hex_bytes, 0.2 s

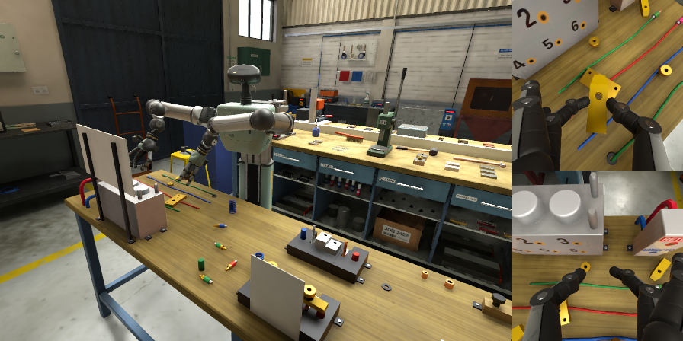R -582 459 1259, -31 82 -49, -85 0 53, 35, tips 0 -27 145, 23 102 129, 0 26 146, -23 101 131. L -352 508 1259, -56 82 -11, -14 4 99, 22, tips 0 21 144, 23 -89 140, 0 -18 146, -23 -81 144. Base. Camera 655, 1 35 94, 100 -2 0

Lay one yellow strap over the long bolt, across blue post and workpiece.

7FE7FD7FB800800800B92800800800800800800800800800800800800800800800800800800F198008008008008008008008008008008008007EB6D97FF
